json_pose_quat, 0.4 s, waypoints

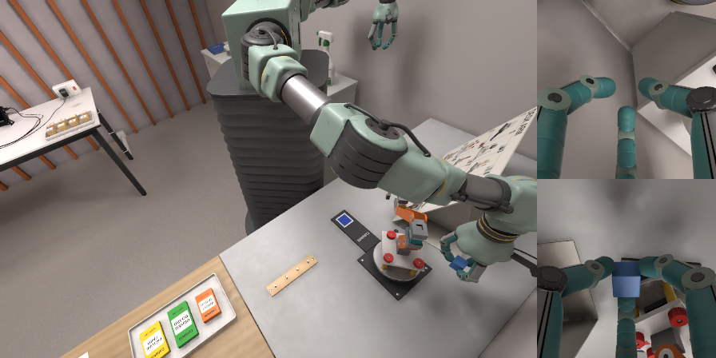R 525 -506 113, 0 -1 -100, -95 -31 0, 26, tips 0 -21 146, 18 10 147, -19 11 146. L 405 325 315, 0 0 -100, -87 -50 0, 25, tips 0 21 146, 18 -10 146, -18 -10 146. Base. Camera 205 -814 725, -23 65 -72, 97 18 -14
{"right": {"position": [0.525, -0.506, 0.113], "rotation": [0.001, 0.810, -0.586, 0.004], "gripper": 0.026, "thumb": [0.000, -0.021, 0.146], "index": [0.018, 0.010, 0.147], "middle": [-0.019, 0.011, 0.146]}, "left": {"position": [0.405, 0.325, 0.315], "rotation": [0.001, 0.866, -0.501, 0.001], "gripper": 0.025, "thumb": [0.000, 0.021, 0.146], "index": [0.018, -0.010, 0.146], "middle": [-0.018, -0.010, 0.146]}, "base": [0.000, 0.000, 0.000]}

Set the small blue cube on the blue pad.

{"right": {"position": [0.492, -0.472, 0.231], "rotation": [0.005, 0.697, -0.717, 0.002], "gripper": 0.011, "thumb": [0.000, -0.012, 0.142], "index": [0.007, 0.003, 0.141], "middle": [-0.009, 0.005, 0.141]}, "left": {"rotation": [0.001, 0.866, -0.501, 0.002], "gripper": 0.026, "middle": [-0.018, -0.011, 0.147]}}
